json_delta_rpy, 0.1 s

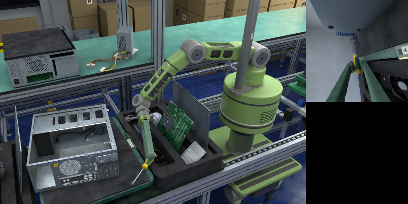R -146 781 913, -89 26 -36, 38 0 -93, 28. Camera -1045 1199 1846, 76 -37 -53, -44 -90 0

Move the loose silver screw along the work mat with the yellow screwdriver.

{"arm": {"position": {"x": 2.1, "y": 0.5, "z": 0.0}, "rotation": {"roll": 0.2, "pitch": 0.1, "yaw": -0.4}, "grip": 0.00}}
